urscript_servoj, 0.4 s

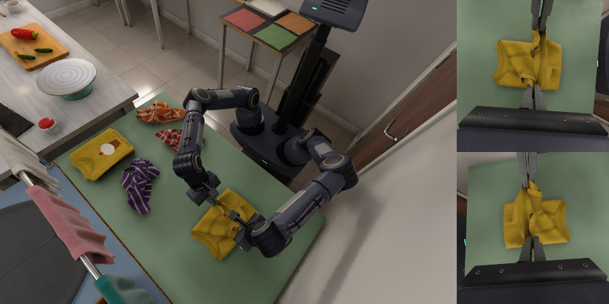R joints -3 62 56 48 -40 87 -48, 577 53 959, -8 42 -90, 100 1 -9, 4. L joints 9 45 24 50 -16 95 -78, 577 191 959, -13 -33 -94, -99 0 13, 3. Torso joints 398. Base. Camera 770 219 1747, -43 -29 -86, -65 75 7
servoj([-0.0597, 1.0752, 0.9714, 0.8332, -0.6940, 1.5233, -0.8331]) # right
rq_move(245) # right
servoj([0.1507, 0.7796, 0.4233, 0.8765, -0.2847, 1.6582, -1.3582]) # left
rq_move(247) # left
set_torso([0.398])
set_base([0.000, 0.000, 0.0000])

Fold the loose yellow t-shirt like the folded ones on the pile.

servoj([-0.0538, 1.1614, 0.9464, 0.7497, -0.7214, 1.4525, -0.9274]) # right
rq_move(249) # right
servoj([0.1376, 0.9154, 0.4056, 0.7380, -0.3151, 1.6333, -1.4098]) # left
rq_move(248) # left
set_base([0.000, 0.000, 0.0001])
